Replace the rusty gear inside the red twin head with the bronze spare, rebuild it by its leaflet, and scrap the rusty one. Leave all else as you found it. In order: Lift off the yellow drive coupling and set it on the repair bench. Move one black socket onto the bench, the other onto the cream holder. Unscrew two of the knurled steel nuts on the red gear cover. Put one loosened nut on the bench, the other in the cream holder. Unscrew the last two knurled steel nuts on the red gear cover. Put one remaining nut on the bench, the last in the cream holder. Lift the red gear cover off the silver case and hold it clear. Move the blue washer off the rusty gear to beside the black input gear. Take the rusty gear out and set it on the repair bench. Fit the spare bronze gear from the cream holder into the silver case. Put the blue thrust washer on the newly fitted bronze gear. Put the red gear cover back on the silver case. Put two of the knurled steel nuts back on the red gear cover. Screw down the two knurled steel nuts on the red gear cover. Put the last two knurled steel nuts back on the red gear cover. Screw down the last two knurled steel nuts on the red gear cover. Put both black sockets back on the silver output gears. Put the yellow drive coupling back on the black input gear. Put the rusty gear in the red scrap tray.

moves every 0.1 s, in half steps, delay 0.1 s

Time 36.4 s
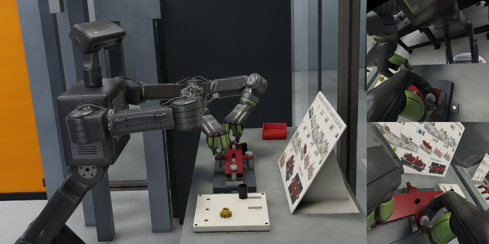C516 R525656672500600500565500424016t516531624i524563625m506561625r490540559l479540554e500603616 L542654701499600500580501560016t515467624i524436625m506436625r490460559l479461554e508619759

R498496499501422498500e480454439 L497498501499420497500
R500496500500404500500 L500498500499404497500i499510497r499499499l500499499
R500498500500396500500r499501499l500501499 L500498500498396499500e452502584
R499498497503396499500 L500498500498396499500
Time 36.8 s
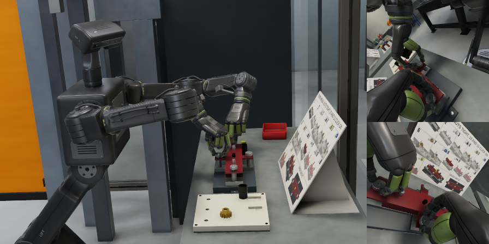C516 R525656672499600499595500469016t516531624i524563625m506561625r490541558l479540552e496594604 L542654702500600501537499593016t515467624i524436625m506436625r490459557l479460552e502621773

R498496499503402499500 L500498500498400499500r500498499l500499499
R500496500501408498500i498491497r500501499l500501499 L500498500498406499500
R500498500501414498500 L500498500498412499500e480482527
R500496500501418498500 L500498500499418497500
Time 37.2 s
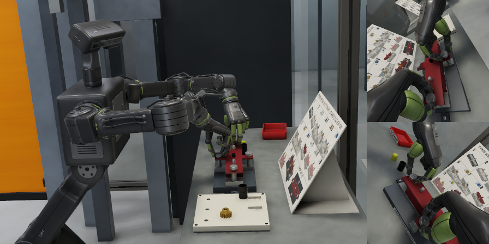C516 R525656671499600500591501542016t516531624i524563625m506561625r490541557l478541551e489597586 L542654702499600500464499593016t516468624i524436625m506437625r490457556l478459551e493619786

R498496499500422500500 L500498500499420497500e502518494
R498498499500424500500 L500496500501422498500
R500498500501426498500e502538497 L502496501501424498500
R500496500501428498500e510560507 L503496499501426498500
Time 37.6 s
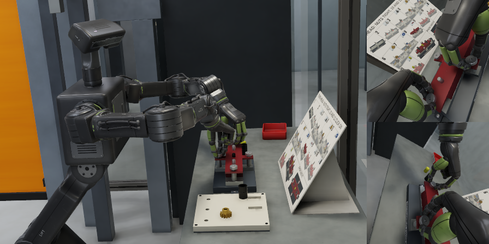C516 R525656672499600500545501589016t517531624i523563625m506561625r490542556l478542551e486602580 L541654702499600500414499551016t516468624i524437625m506437625r490457556l478458551e494620784

R498498499500432500500 L502496501501430498500t500482493m500507497
R497498501500442500500t500512497i499493498m500494498r500501500 L502496501501442498500t500488496i499505498m500504498
R497498501500466500500t500503499i500498499m500498499r500501500 L502496501501466498500t500497500i500501500m500501500
R497498501500496500500t500498500i500501500m500501500r500499500 L501496503501494498500t501501500i500498500m500498500
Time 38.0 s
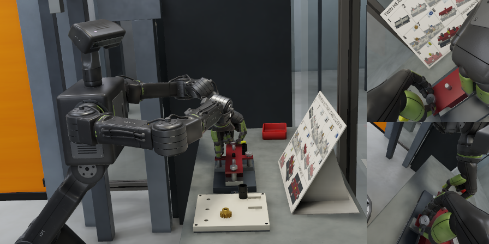C516 R525656672499600500504500600016t517531624i523564625m506561625r490542556l478542551e488610583 L541654701499600500401499511016t515469624i524438625m506438625r490457556l478458551e499620778

R497498498498528499500t500497500i500504500m500504500r500499500 L501496503501526498500t501502500i500495500m500496500
R497498498498552499500t500497500 L499498502500552500500t501502499i500495500m500496500
R497498501500566500500t500498500 L499498502500566500500i500497500
R497498501500572500500i500499500e489458488 L499498502500574500500
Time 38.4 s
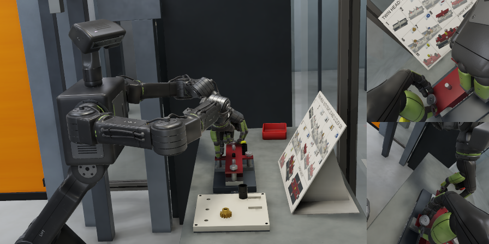C516 R525656671500600500521501598023t517528624i524567625m507565625r490542556l478542551e487608582 L542654702500600500403500526024t516473624i524434625m506434625r490457556l478458551e497621781

R496498499500576500500t499499500i500499500m500502500r500500503l501498502e494472494 L498500499500578500500r500501501l500501501
R496496499500578500500r500499503l501498505 L498498499499578502500t499501500m500499500r500501502
R497496501502580501500i500501500m500502500r500499507l500499504 L500498500499580502500r500502506l501502505
R497498501500586500500t499499500l500499503 L500500500500586500500r500501504l501501504
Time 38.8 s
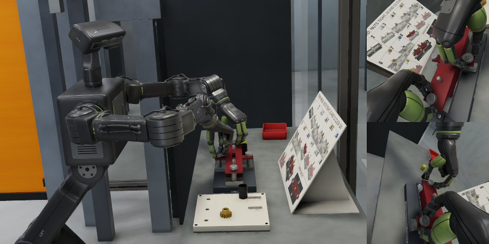C516 R525656671499600499570501572025t516527624i524567625m507567625r490541558l479540553e486602581 L542654702500600501433499574025t516473624i524433625m506433625r490458557l478459552e492621787

R497500501500592500500 L499498497498592499500
R499498502500596500500r500500502l500500502 L498498499499596502500r500502503l500500502
R497498501500600500500r500500502l500500502e538486587 L498498499500598500500r500502503
R497500501499600502500r500500502 L498498499500600500500r500501503l500500502
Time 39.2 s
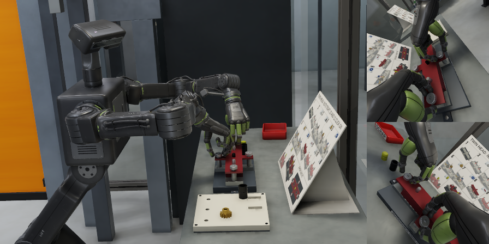C516 R525656672499600501599500512027t515526624i524568625m507568625r490540564l478539556e492600592 L542654702500600500494500600026t515474624i524433625m506432625r490460561l478460556e496623781

R496500499499596502500t500504500i500496500m500495500l501500503e527484594 L498496499500596500500t500497501i499504501m500504501r500499503l501500503
R496500499499582502500e515462584 L499496497500582500500i499499500
R496498499497564501500i500495500m500495500e504448567 L497496498500564500500t500496500m500505500
R496496499499538502500t500499500i500495500m500495500 L496498499501536498500t500495500m500500499
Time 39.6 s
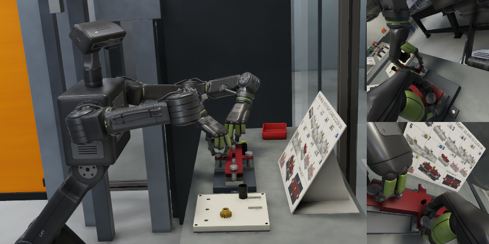C516 R525656672500600501583501445021t515528624i524565625m507564625r490540566l479539559e498595610 L542654701500600499560501580023t515472625i524433626m506435626r490460566l479461559e505622766

R496496499499510502500t500501500i500499500m500499500 L497498501503510499500t500497500m500502499
R496498499500478500500t501508498i499497499m499496498r500500499l500500499 L497498501503478499500t500496499i500503500m500504499
R497498498500450500500t501516496i499494498m499493497r500500497l500500497e490490460 L497498501501450498500t501490496i500506499m500508497r500500497l500500498
R498498499500426500500t502519494i499491497m499491496 L497498501500424500500t502483494i499509498m500511496e470506564
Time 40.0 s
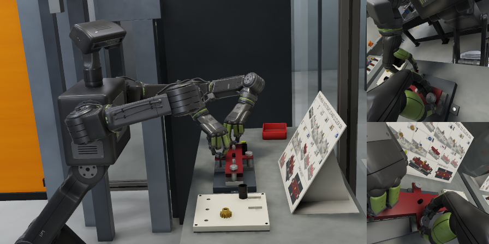C516 R525656672500600500578500437019t515529624i524563626m506563626r490540566l479539560e498591613 L542654701500600500567500574020t515468625i523432625m506435626r490460566l479461559e506621764

R498498499500410500500t501518494r500500497l501500497e480510418 L497498501498408499500t502483494i499508498r500500497l501500497
R498496499501402498500t500518494i498490497m500491496r500500497l501501498 L497498501499400497500i499508498m500511496r500500497
R499496497501402498500l501501498 L498498499498400499500r500500497l501500498
R499496497501404498500r500500497l500500498 L497498498498404499500r500500497l500500498
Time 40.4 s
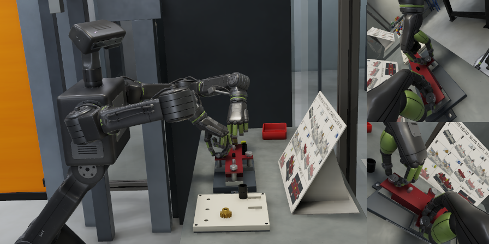C516 R525656672499600500600501496016t516531624i524562625m505561625r490540562l479540556e493592597 L542654702500600501510499600016t515467624i524434625m506436625r490460562l479461556e498622779

R499496497501408498500l500500498e466512435 L497498498498408499500t502483494r500500497l500500498
R499496497500416500500r500501497l500500498 L498498499498416499500
R501496498500424500500 L498496499498422499500r500499497l500499498e497506501
R500498500502428501500t499518494l500501498 L499496497500426500500
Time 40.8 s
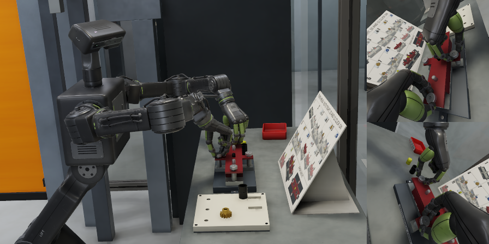C516 R525656672500600499579501561016t516531624i523563625m506561625r490540559l479540553e487595583 L542654702500600500444500583016t516468624i524435625m507437625r490460559l479460554e492620787

R501496498502428501500r499501498 L499496497501426498500
R501496498503426499500e505546496 L499496497501426498500r499499499l500499499
R501498498501430498500e513560509 L501496498500428500500
R501498498500436500500t499518494r500502499l500501499 L501496498500434500500
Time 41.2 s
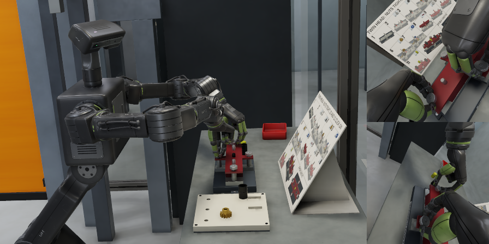C516 R525656672500600500535500594016t516531624i523563625m506561625r490542556l478541551e486601581 L541654702500600500409500541016t516468624i524436625m507438625r490459557l479459552e495622783

R500496500500450500500t499510497i499494498m500495498r500501500 L501496498501450498500t501489497i499503499m500505498e525490466
R500496500500474500500t500501500i500499500m500499500r500499500l500500501 L501496498501474498500t500499500i500499500m500501500
R498498499499502502500t500498500i500502500m500502500l500499501 L500496500500502500500t500501500i500497500m500498500
R498498499499532502500t499496500i500504500m500504500r500499500 L500498500502532501500t501502500i500496500m500496500
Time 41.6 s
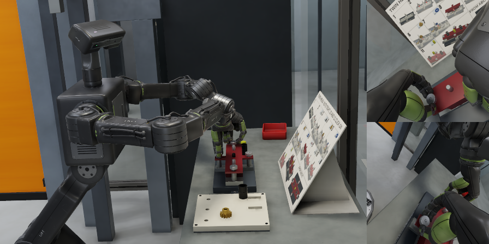C516 R525656672500600501500499600017t516530624i523563626m506562625r490542556l478542551e489608584 L541654702500600499400500505018t515470624i524436624m507438625r490459557l478459552e499621777

R498498499499554502500 L500498500502556501500i500498500
R496498499500568500500 L499498502500568500500i500501500
R496498499500572500500m500502500r500500501l501500501 L497498501500572500500
R494498501502574501500m500502500r500500504l501498503 L497500501500576500500t499499499
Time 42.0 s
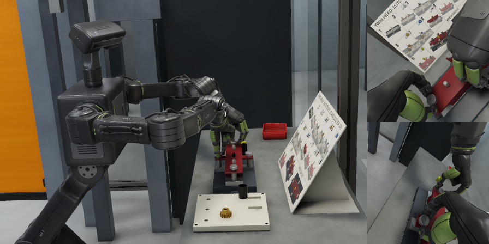C516 R526656671500600500535500593025t516527624i524567626m506565625r490541556l478541552e486603581 L542654702500600500408500540024t516473625i524433625m507434625r490459557l478459552e495621783

R496498499502578501500r500499503l501498506e505486510 L500500500499578502500t499501500m500498500r500500502l500501502
R497498501500580500500r500499506 L500498500499580502500i500499501r500501504
R497498501500588500500 L498498499499586502500t500501500r501501502
R497498501499594502500r500500504l500500502e533482560 L498498499500592500500r500500502l501500501
